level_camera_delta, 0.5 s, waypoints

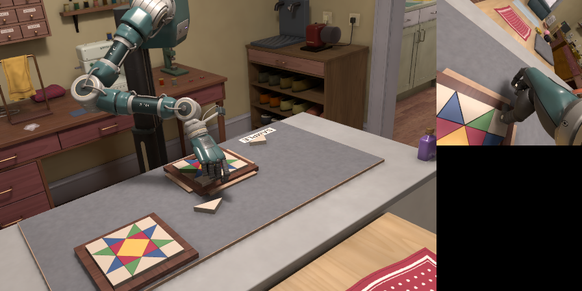R -59 610 1068, 0 100 0, 53 0 -85, 32, tips 16 14 108, 16 79 109, 6 43 74, -10 40 66, -21 39 60. Base. Camera 664, -4 42 90, 100 9 0

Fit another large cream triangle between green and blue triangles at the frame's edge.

R485510417500512500501t500500500i500500500m500500500r501500499l500500500 B500500500
